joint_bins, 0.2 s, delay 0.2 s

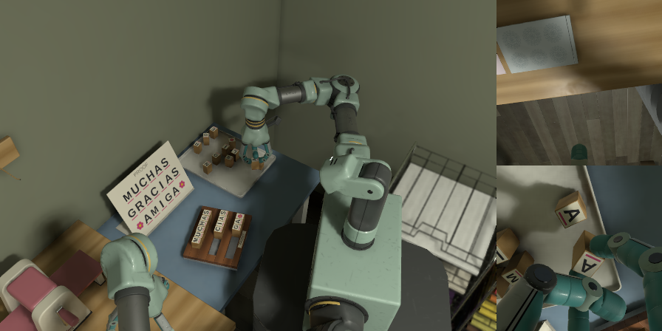R joints 86 86 -79 122 -127 119 66, 341 -441 78, 0 0 -100, -34 94 0, 28, tips 0 27 106, 18 9 147, -17 9 147. L joints 126 46 -100 111 -102 120 -67, 411 226 248, 0 0 -100, 0 -100 0, 142, tips 0 82 147, 71 -41 147, -71 -41 147. Torso joints 256. Base. Camera 119 580 1161, 16 -66 -73, -97 -23 0

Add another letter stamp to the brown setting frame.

127 109 133 139 130 132 166 25 128 128 128 128 128 128 128 128 128 128 128 128 128 128 128 128 255 128 128 128 128 128 128 128 128 128 128 128 128 128
